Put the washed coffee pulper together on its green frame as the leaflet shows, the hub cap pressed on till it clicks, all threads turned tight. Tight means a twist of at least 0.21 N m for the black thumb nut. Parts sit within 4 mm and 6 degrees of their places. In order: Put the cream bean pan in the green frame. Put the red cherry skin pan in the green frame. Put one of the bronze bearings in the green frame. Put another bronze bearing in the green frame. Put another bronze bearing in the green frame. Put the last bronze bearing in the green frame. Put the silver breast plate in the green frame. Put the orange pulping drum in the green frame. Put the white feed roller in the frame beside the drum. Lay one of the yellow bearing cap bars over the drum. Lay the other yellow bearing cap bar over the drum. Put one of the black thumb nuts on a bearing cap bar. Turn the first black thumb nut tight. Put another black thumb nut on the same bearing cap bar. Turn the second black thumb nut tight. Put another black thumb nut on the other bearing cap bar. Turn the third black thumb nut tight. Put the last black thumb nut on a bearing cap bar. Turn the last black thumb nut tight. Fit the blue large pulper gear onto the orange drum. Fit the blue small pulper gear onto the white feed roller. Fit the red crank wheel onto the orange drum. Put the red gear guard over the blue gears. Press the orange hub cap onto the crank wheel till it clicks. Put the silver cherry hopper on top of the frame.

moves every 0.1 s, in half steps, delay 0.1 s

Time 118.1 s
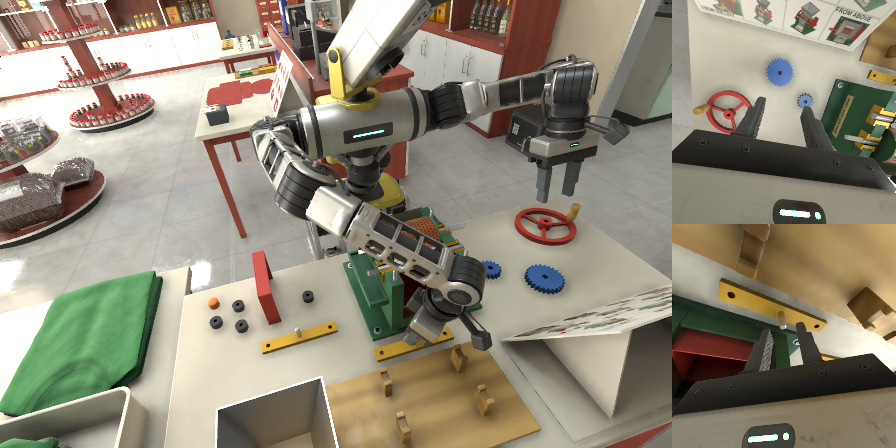C539 R523656344472594520441500419034e479576364 L603610389505598480403500476050e636574460

R501528502
R501522502
R500512500
hold
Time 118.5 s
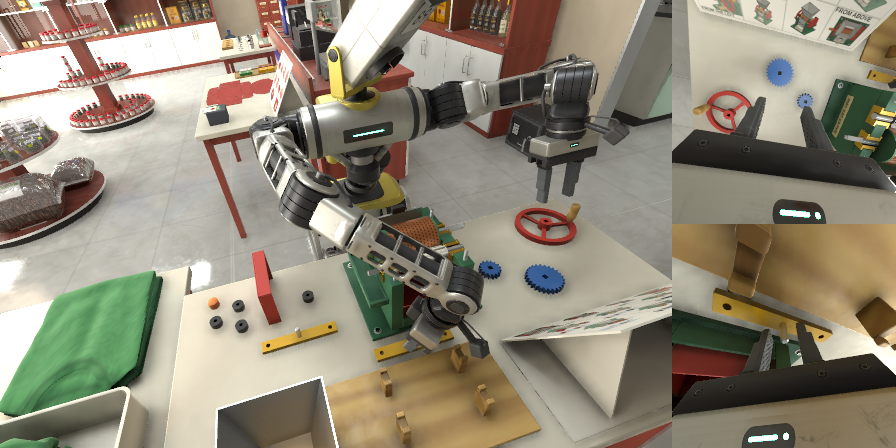C539 R523660345472594520441500419034e480579365 L603610389505598480403500476050e636574460

hold
R500500500500500500466
hold
hold
R500500500
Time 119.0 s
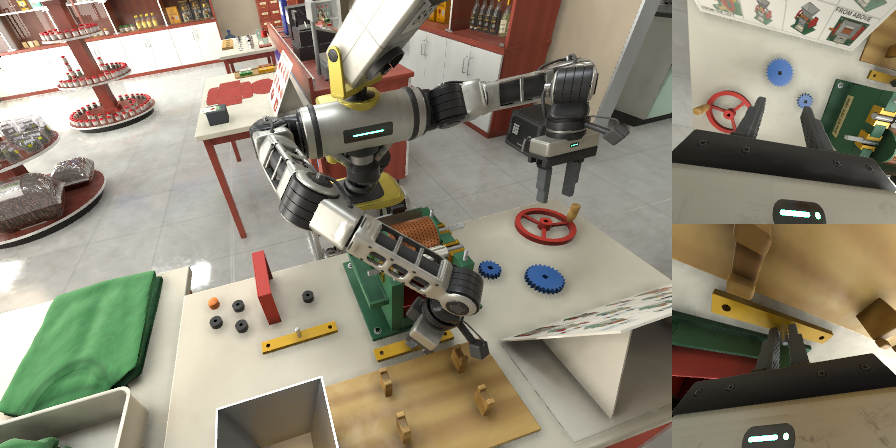C539 R523661345472594520441499419010e480580365 L603610389505598480403500476050e636574460

R500498500
R500480500
R500456500
R500426500
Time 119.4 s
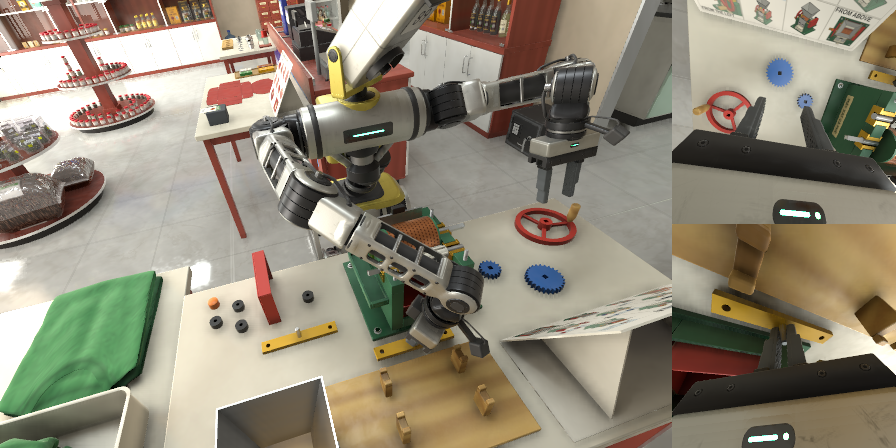C539 R523658344472594520441500419010e480579364 L603610389505598480403500476050e636574460

R502402499
R499390498
R500390500
R499392503500498500500
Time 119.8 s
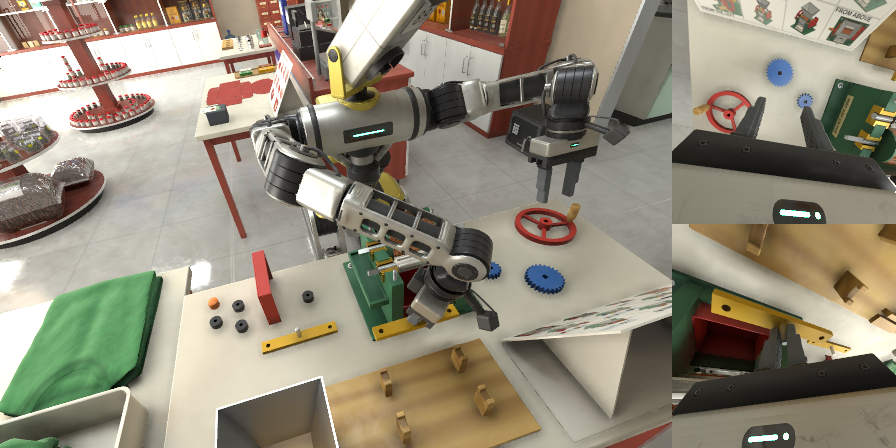C539 R523637344472594519441499419010e476567365 L603610389505598480403500476050e636574460

R499392503500496500500
R495398508500488500500e496444519
R493408514500478500500
R490434518501472502500
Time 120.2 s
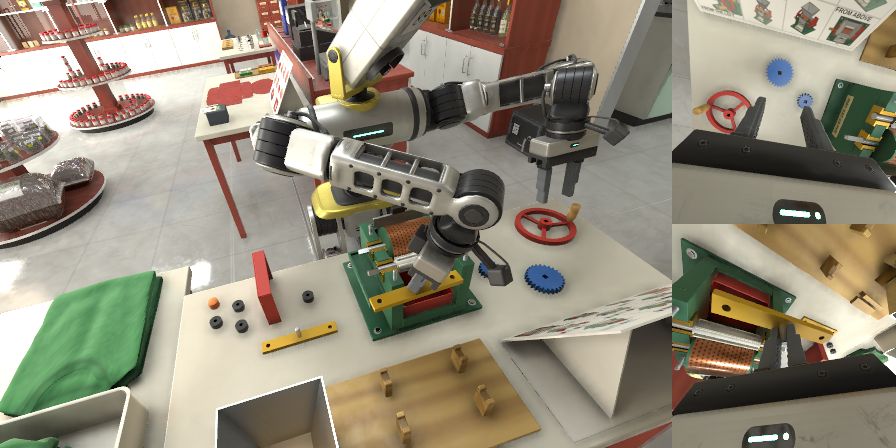C539 R522612346471594516449499414010e474552369 L603610389505598480403500476050e636574460

R490460521501468502500
R488482522500464500500
R486492523500462500500
R489496524500462500500
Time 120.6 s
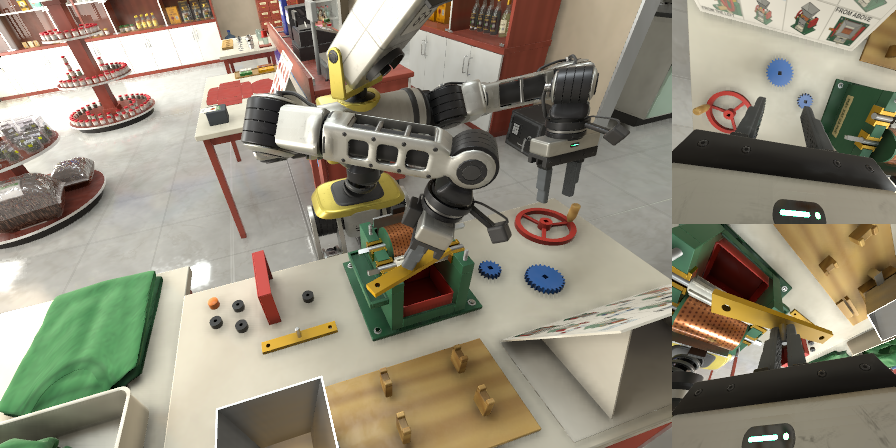C539 R519607351467594508474499403010e470547370 L603610389505598480403500476050e636574460

R489498524503464501500
R489498524501464502500
R489498524500464500500
R491498523500462500500
